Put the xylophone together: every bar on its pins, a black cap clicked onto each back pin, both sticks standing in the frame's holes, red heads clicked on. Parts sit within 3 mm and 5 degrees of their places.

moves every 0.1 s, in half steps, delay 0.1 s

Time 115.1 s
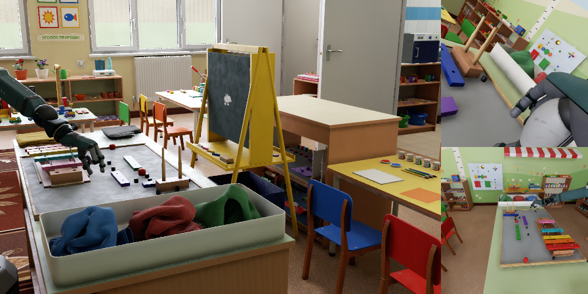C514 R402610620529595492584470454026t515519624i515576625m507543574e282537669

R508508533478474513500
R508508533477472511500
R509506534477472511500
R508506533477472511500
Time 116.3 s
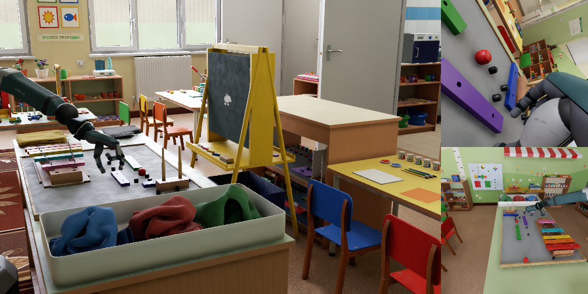C514 R410615640521587456597487520026t515519624i515576625m507543574e287541678

R506508534476474507500
R505510532476474507500
R502508527481478507500
R499504519487484505500
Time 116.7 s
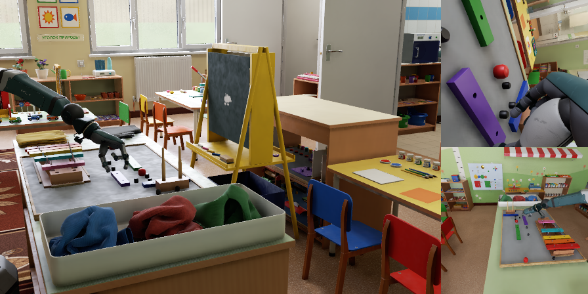C514 R412617646525581447592497539026t515519624i515576625m507543574e289543681

R497500511494492501500
R495500503
hold
hold
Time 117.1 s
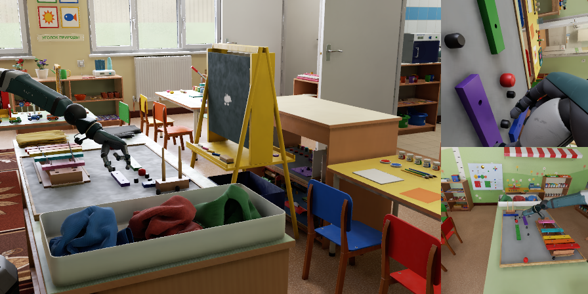C514 R413617648527579445590500543026t515519624i515576625m507543574e289543682

hold
hold
R496500500
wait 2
R495498499
hold
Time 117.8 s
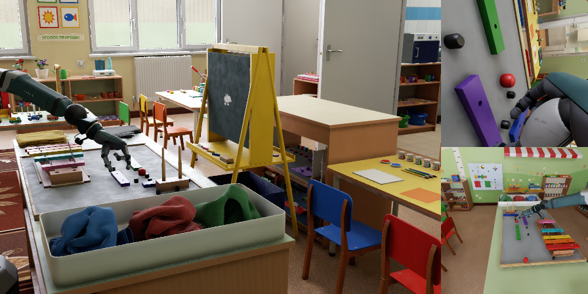C514 R413617649527579445590500543026t515519624i515576625m507543574e289543682

R495502499
R494518497
R494534497
R493540500
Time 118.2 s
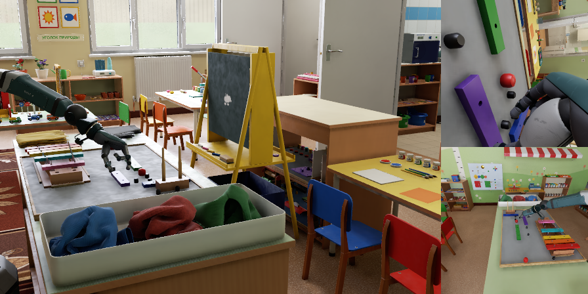C514 R413619648527579445590500543026t515519624i515576625m507543574e290545682

R493534500
R493518500
hold
hold
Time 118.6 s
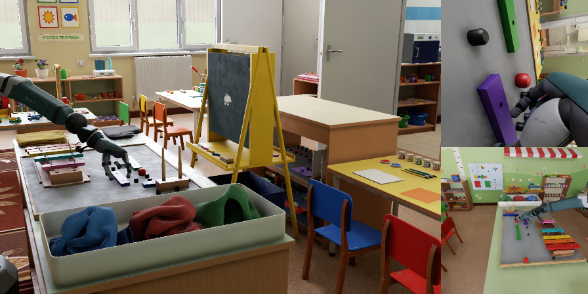C514 R413625648527579445590500543026t515519624i515576625m507543574e291547682

hold
Rt500505500i500495500
R495500499
Rt500505500i500495500
Rt500504500i500495500
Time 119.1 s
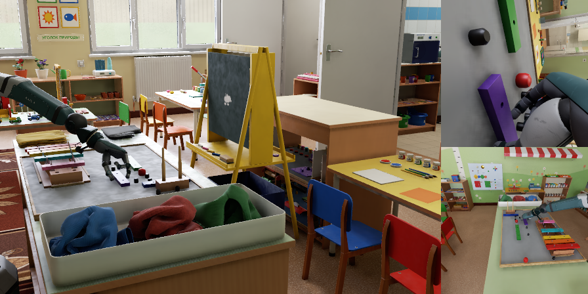C514 R413625648527579445590500543020t515523624i515571625m507543574e291547682

Ri500495500
Rt500503500i500495500
Rt500504500i500499500
Rt500506499i501493498
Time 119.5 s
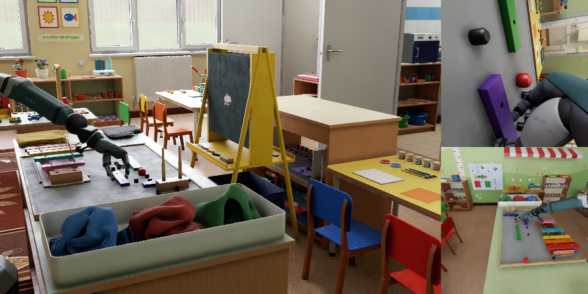C514 R413625648527579445590500543015t515525624i515568626m507543574e291547682

Rt501513497i502486496m500500497
Rt502518495i503480494
Rm500500497
Rt502519494i503481494m500500497
Ri502481494m500500497
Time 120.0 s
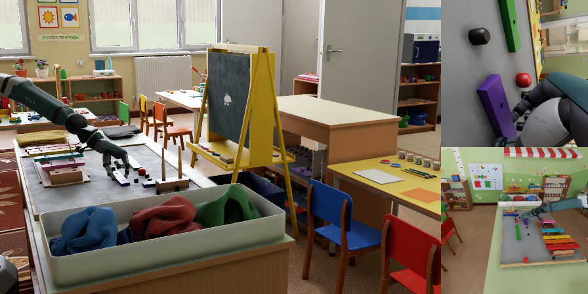C514 R413625648527579445590500543013t515526624i516565625m507543570e291547682

Rm500500497
hold
R495486503m500500497
R494462510500498500500
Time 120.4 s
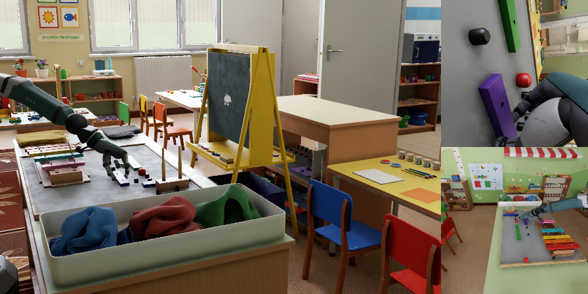C514 R413624649527579445590500544013t516527624i515566625m507543567e291547682

R496444533500494500500m500500497
R500442563500490500500
R501446585500488500500
R503446593500486500500m500501499
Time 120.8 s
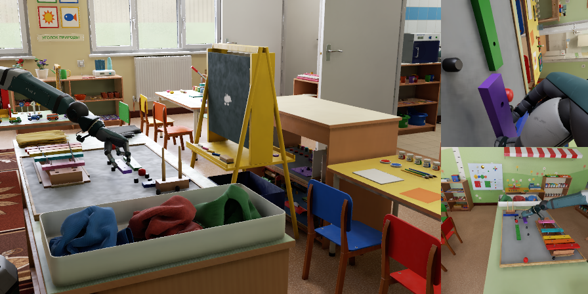C514 R414613660530579446587500549013t516527624i515566625m507543564e289540686

R504444595500486500500
R503446596500486500500
R503446596502488499500
R504448597502488499500
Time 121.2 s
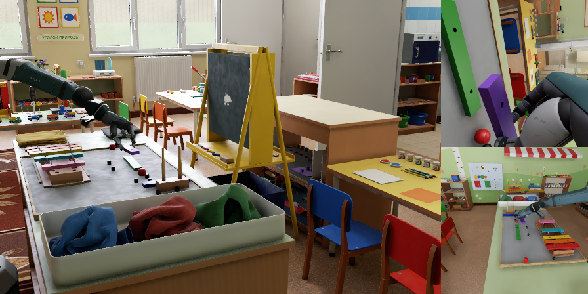C514 R416602678535579449582500557013t516527624i515566625m507544563e287535694

R502450598500486500500
R499452600500486500500
R495456603500486500500
R493462606500486500500
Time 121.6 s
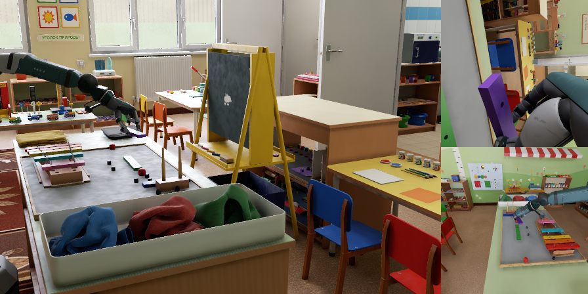C514 R417592698539579453577500564013t516527624i515566625m507544563e285532701

R490470610499484498500
R486474610500486500500
R483478610500486500500
R480484612500486500500
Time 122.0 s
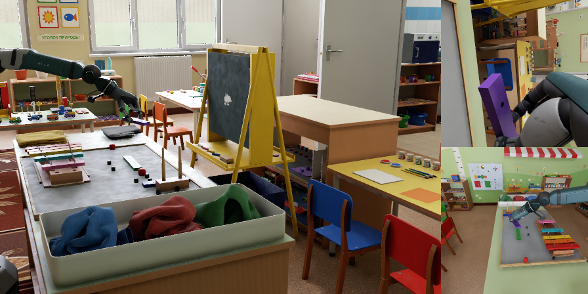C514 R416587719544579457569500572013t516527624i515566625m507544563e284531709

R476490614499484498500
R474494615499484498500
R472498614500486500500
R470502615500486500500t500519495m500501500
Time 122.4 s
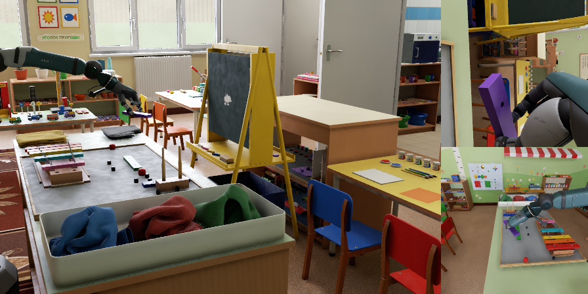C514 R413585741549579463561500579013t516527624i515566625m507544563e283531716

R470502615500486500500
R471500612499486498500
R471500598500488500500
R475502577500492500500
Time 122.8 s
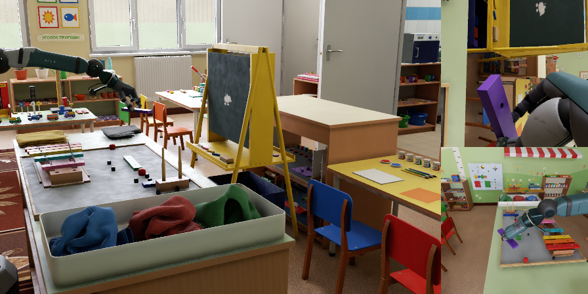C514 R409585761552579468552500585014t514527624i515566625m507545563e282533724

R479500552502496499500
R485500530501498497500
hold
hold
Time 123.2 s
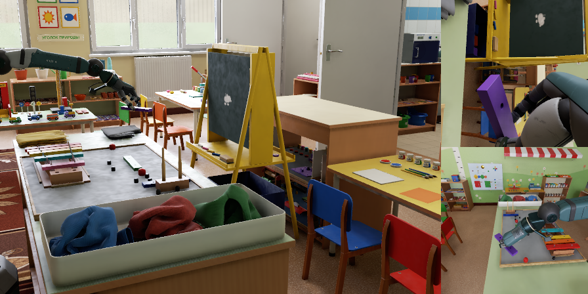C514 R408585767553579470550499587014t514527624i515566625m507545563e282534726

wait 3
R488500512
R487502514
hold
hold
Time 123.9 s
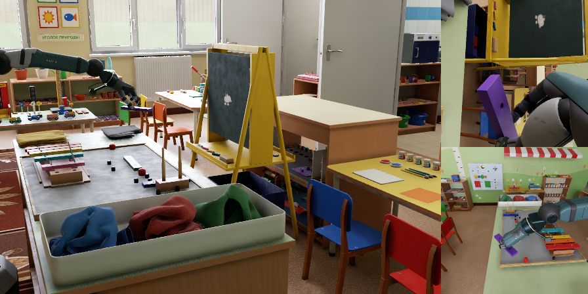C514 R408585768554579470550499587014t514527624i515566625m507545563e281534726

hold
Rt502519495 B501500499
B505500499
B510500500
B516500501
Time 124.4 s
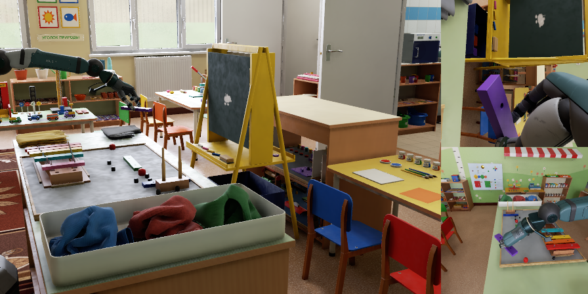C514 R408585766554579470550499587014t514527624i515566625m507545563e282534724

B522500501
B528500501
B533500501
B538500501
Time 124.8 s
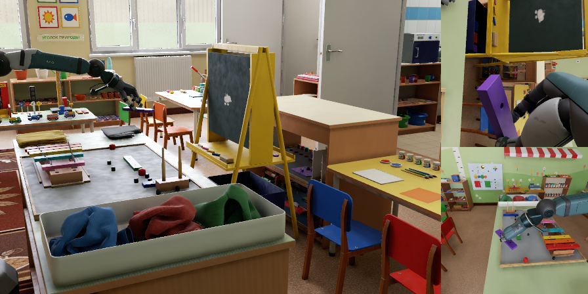C514 R413585756554579470550499586014t514527624i515566625m507545563e288535715

B543500501
B548500501
B552500500
B556500500
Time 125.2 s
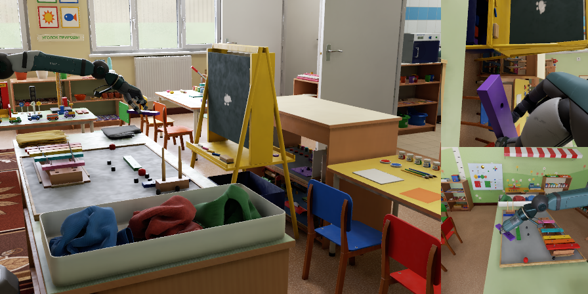C514 R422588744553579468550501586014t514527624i515566625m507545563e296535698

R483478466503500498500 B561500499
R481486476 B564500500
B567500500
B570500500
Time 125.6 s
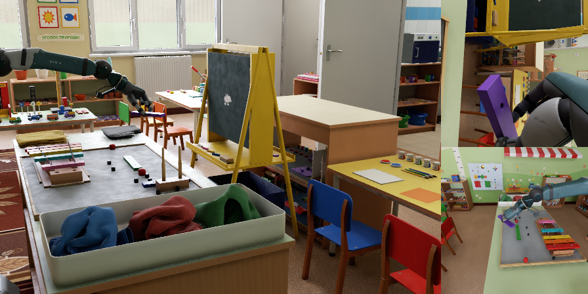C514 R431584719554578469551500586014t514527624i515566625m507545563e305532674

B573500500
Rt503519494 B575500500
B577500500
B578500500
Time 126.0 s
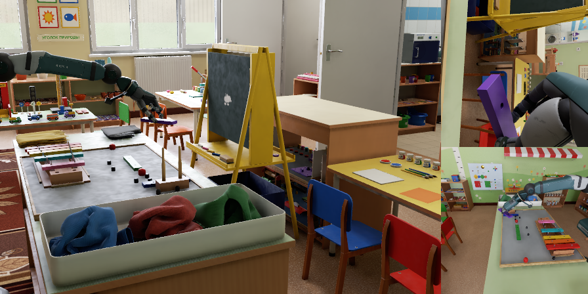C514 R444585691553579468551500586014t515527624i515566625m507545563e319533646

B579500500
B580501502
B580501501
B578500499
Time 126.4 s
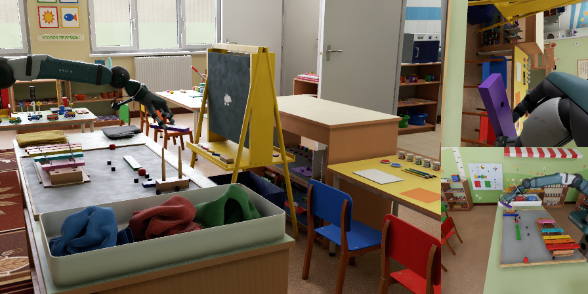C514 R458584659554579470550499587014t516527624i515566625m507545563e334535618

B579500497
B577500499
B576500500
B573500499
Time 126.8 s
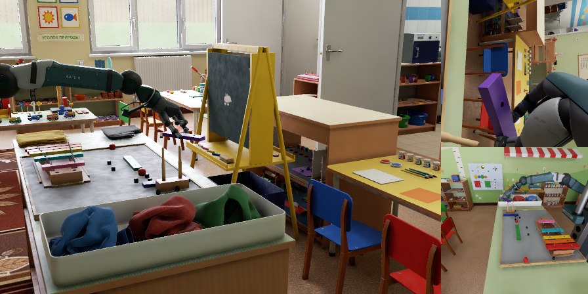C514 R472585629553579470550499587014t516527624i515566625m507545563e349538590

R495502515 B571500499
B569500499
B566500499
B562500499
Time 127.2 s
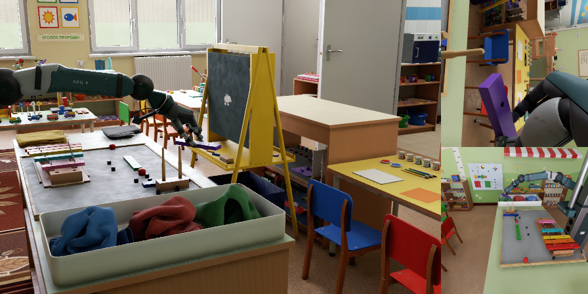C514 R485585603553579470550499586014t516527624i515566625m507545563e361538564

B558500499
B554500499
B549500500
B545500500
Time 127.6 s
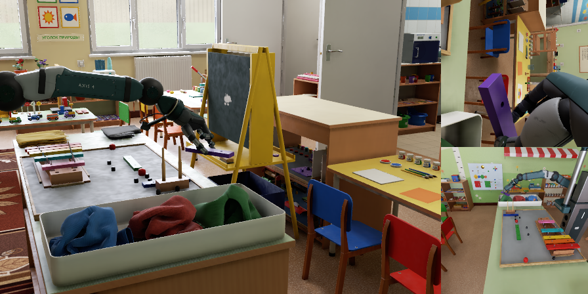C514 R493585585554579469551499586014t516527624i515566625m507545563e371538544

Rt500519495 B541500499
B535500500
B530500500
B525500500
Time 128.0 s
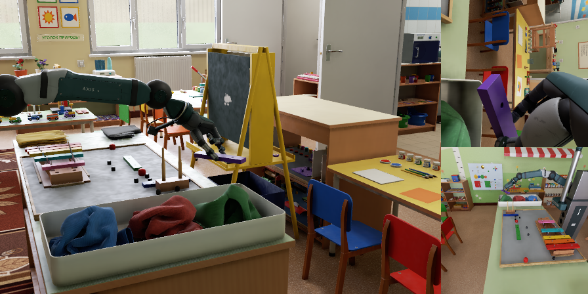C514 R500585571553579469551499586014t515527624i515566625m507545563e377538530

B519500500
B513500500
B507500500
B502500502
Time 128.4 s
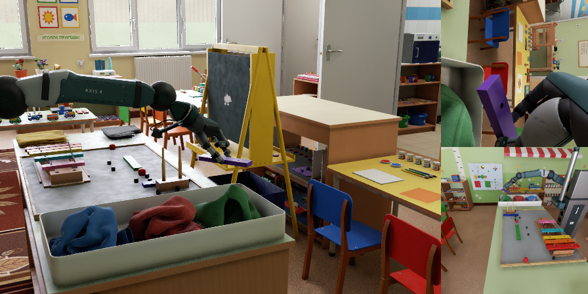C514 R503585565553579469551499586014t515527624i515566625m507545563e380538524

B500500509
B500500520
R498500501 B500500532
B500500542
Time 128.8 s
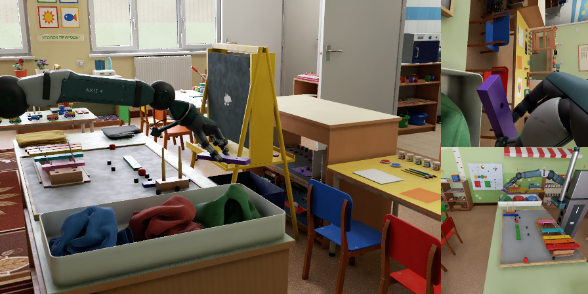C514 R500586575555579472547499588014t514527624i515566625m507545563e379538528

R499498503 B500500552
R498498501 B500500561
R498500501 B500500568
B500500574
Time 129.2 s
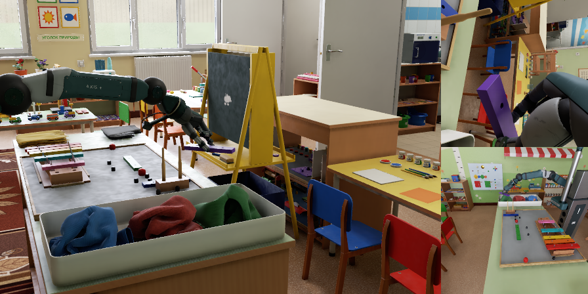C514 R486585607558579481531499595014t514527624i515566625m507545563e375538540

B500500580
R498498501 B500500583
B500500585
B500500584
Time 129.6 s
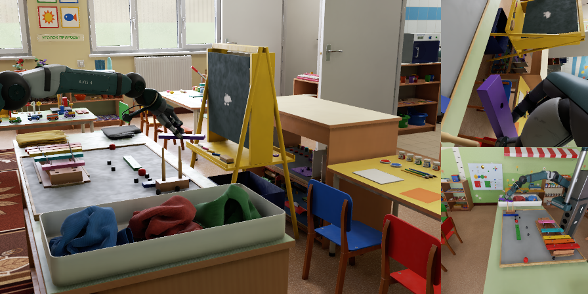C514 R459585647561579495509499600014t514527624i515566625m507545563e366538556

B500500583
Rt502519494 B500500580
B500500576
R500500500 B500500569
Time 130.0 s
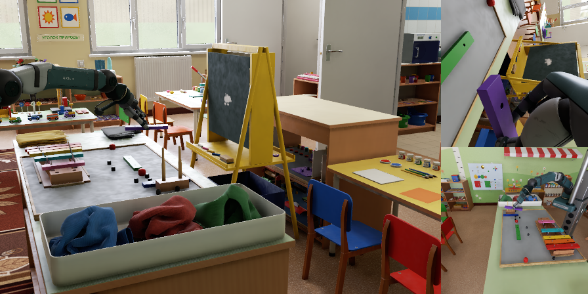C514 R425585679561579509486499599014t515527624i515566625m507545563e355538570

B500500562
R502500499500500500500 B500500553
B500500543
B500500533
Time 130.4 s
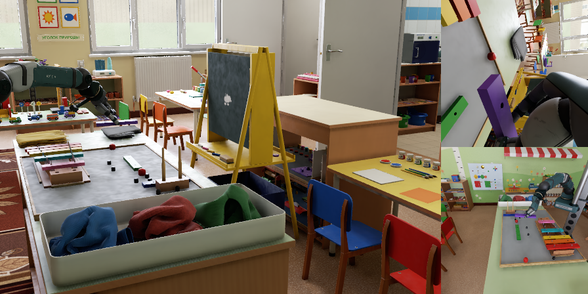C514 R397585696559579519471499596014t515527624i515566625m507545563e345539577

R501498497 B500500522
B500500510
R503498498
hold
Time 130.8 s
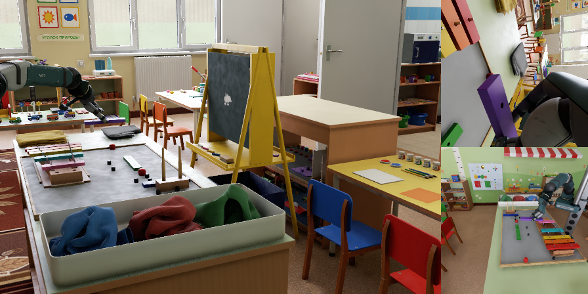C514 R390585699558579521467499594014t515527624i515566625m507545563e342538579

hold
hold
R483510480
R465522456500498500500
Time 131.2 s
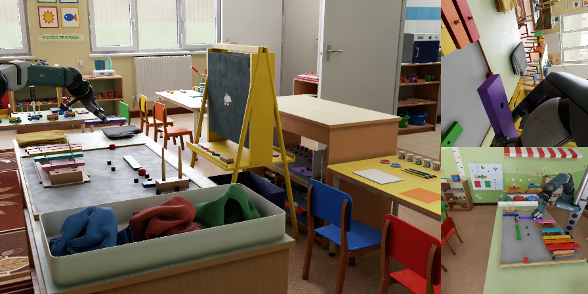C514 R390586698558579521467499594014t515527624i515566625m507545563e342536578

R448530435500496500500
R441536428500496500500
R438542425498496501500
R436542422498496501500
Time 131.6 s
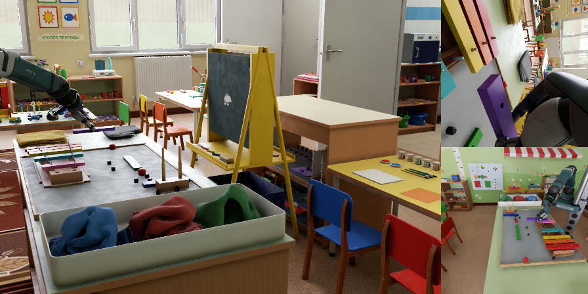C514 R378593684557579523464499593014t515527624i515566625m507545563e336520567

R436542422498494501500
R436542422498494501500
R439542424499494503500
R444538428499496503500
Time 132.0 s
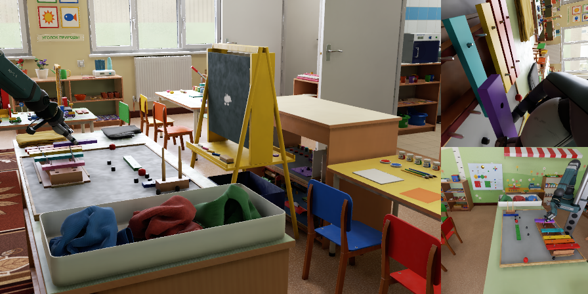C514 R366602669556579526460499592014t515527624i515566625m507545563e331511558

R453530444499496503500
R465522460498496501500
R482512478
hold
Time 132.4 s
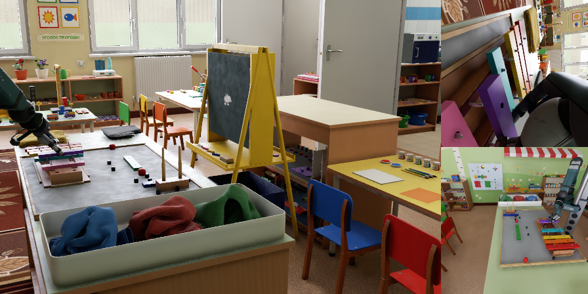C514 R358607660555579527458499591014t515527624i515566625m507545563e328507554

hold
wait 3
R502500503
R505498504
R506498503
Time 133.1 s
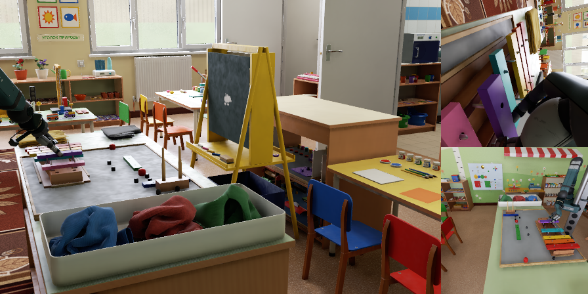C514 R359606660555579526458499591014t515527624i515566625m507545563e328508555

hold
R502500499500500500500
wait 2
R499502498
R499504498499498498500
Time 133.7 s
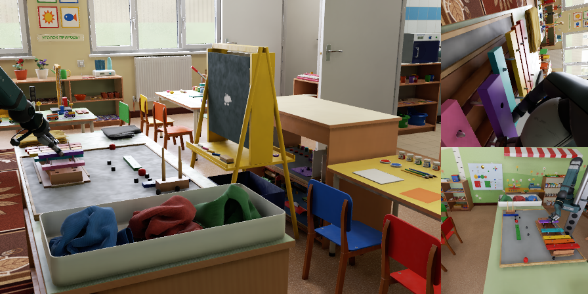C514 R359606660555579526458499591014t515527624i515566625m507545563e329508555

R499510498
R499516498499498498500
R499522498
R500522500
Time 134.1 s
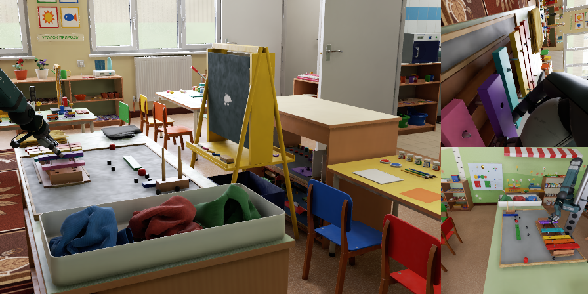C514 R359609660556579526457500590014t515527624i515566625m507545563e329509556

R500516500
R500508500
hold
hold
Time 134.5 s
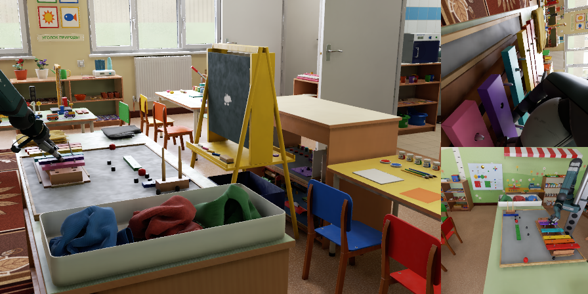C514 R359612660556579526457500590013t515527624i515566625m507545563e329510557

Rt503518495i503482495
R500500500t501509498i501491498
Rt500499500i500500499
R500502500t500497500i500502500
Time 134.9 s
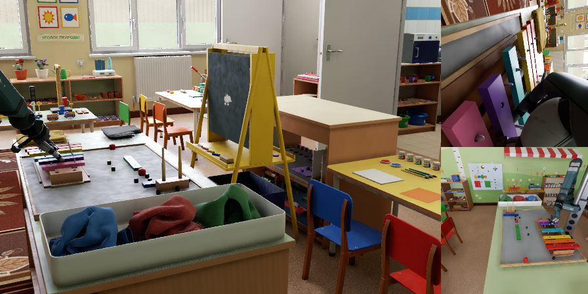C514 R359612660556579526457500590015t515527624i515567626m507545563e329510557

R500498500t500495500i500504500
R500482500t500494500i500505500m500499503
R500464500t500493501m500499506
R499460498t500496500
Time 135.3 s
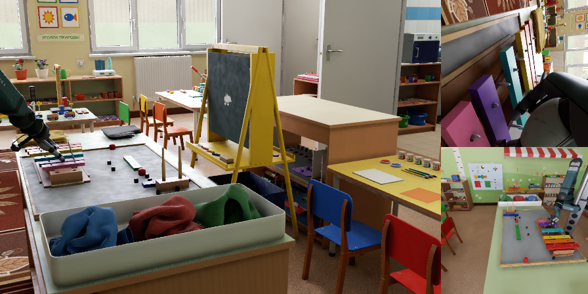C514 R359609660556579526457500590022t515521624i515573625m507544566e329508556

R499468498t500499500m499500506
R500482500m499500505
Rt501501500m500499504
Rm500500502
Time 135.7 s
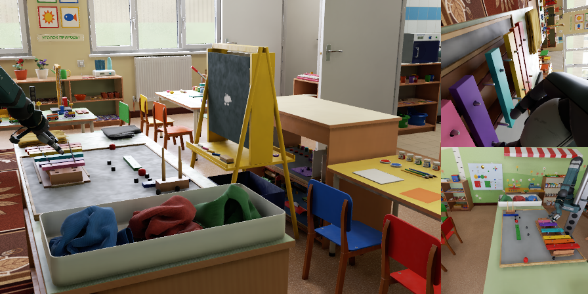C514 R359604660555579526457500590023t515520624i515574625m506543573e328507553

Rm500500502
R502500499501502502500t500497500i500503500
R510500506502508508500
R521502513504516514500t500497500
R532502519507522519500
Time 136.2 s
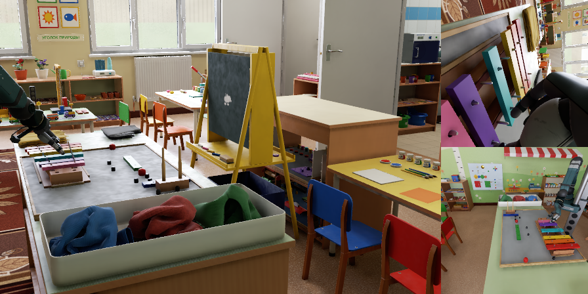C514 R361604661553581524462497593027t515518624i515576625m506544574e329508554

R534502519509526523500
R535500521510528524500
R535502521510528524500
R537500520510528524500
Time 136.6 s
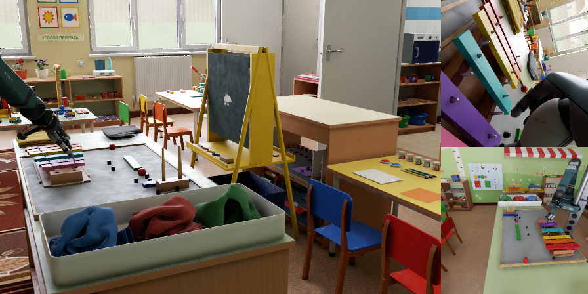C514 R368605666543588520482486597028t515517624i515577625m506544574e332511558

R537500520510528524500
R537500520510528524500
R537504520511526523500
R537502520511526523500
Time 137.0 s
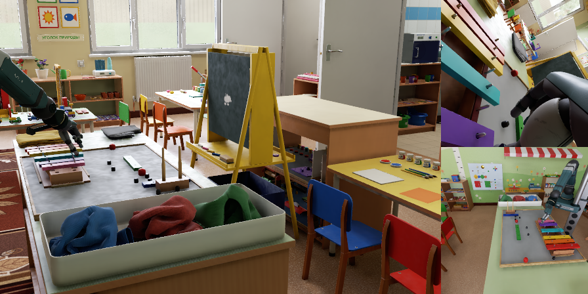C514 R374606670530593520504478598028t515517624i515577625m506544574e336514561

R539502519512528525500
R539502519512528525500
R537504520512526525500
R539502519511526523500
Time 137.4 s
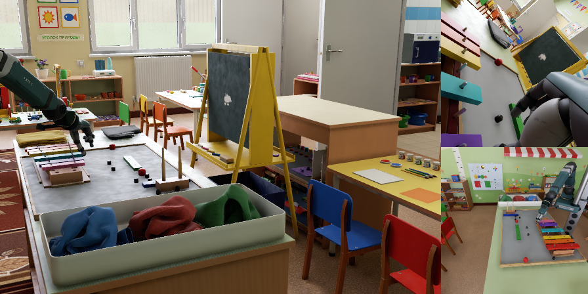C514 R382606674517596523527473592028t515517624i515577625m506544574e340518564

R539502519514526524500
R538502517514526524500
R538504517514526524500
R539502519514526524500
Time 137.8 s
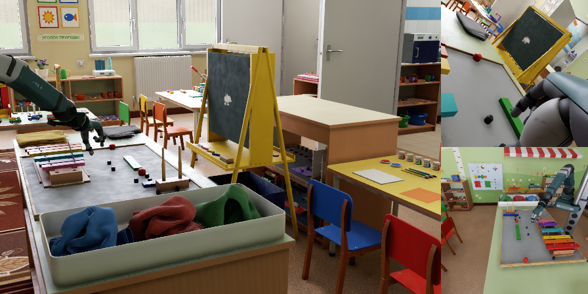C514 R389607678505595529548472583028t515517624i515577625m506544574e344522567

R539504519514526524500
R539504519514526524500
R538504517514526524500
R538504517514524524500
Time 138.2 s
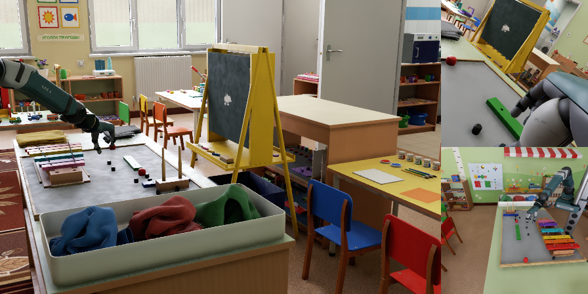C514 R396608683495592539567475570028t515517624i515577625m506544574e348528569

R538504517514524524500
R539504519514524524500
R539506519517524525500
R539504519517524525500
